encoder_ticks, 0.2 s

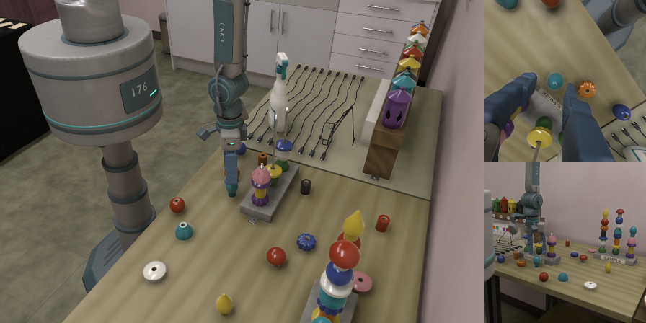R joints 1 63 119 3 -2 -36, 442 -6 82, 0 0 -100, -53 85 0, 49. Torso joints 412. Base. Camera 829 -688 731, -36 69 -62, 89 46 0
2057,2764,3399,2085,2025,1636,49,412,0,0,2048

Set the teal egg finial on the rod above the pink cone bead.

2058,2764,3398,2083,2028,1636,49,412,0,0,2048
